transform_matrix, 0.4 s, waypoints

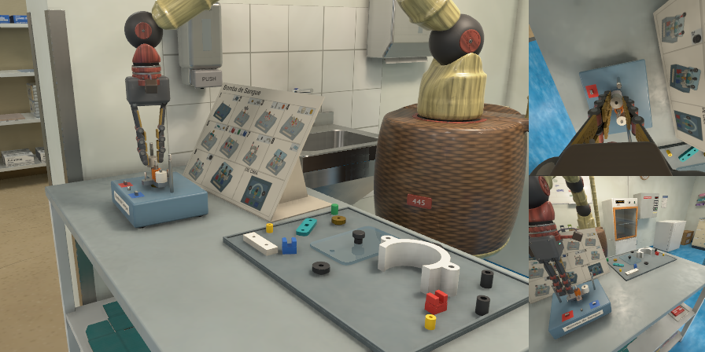R 603 -501 129, 0 0 -100, -85 52 0, 22. Camera 1337 393 401, -76 -58 -28, -61 79 0
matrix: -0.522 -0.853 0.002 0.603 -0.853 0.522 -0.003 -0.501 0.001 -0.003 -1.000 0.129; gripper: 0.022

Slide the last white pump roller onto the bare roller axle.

matrix: -0.522 -0.853 0.002 0.603 -0.853 0.522 -0.002 -0.501 0.001 -0.003 -1.000 0.120; gripper: 0.012
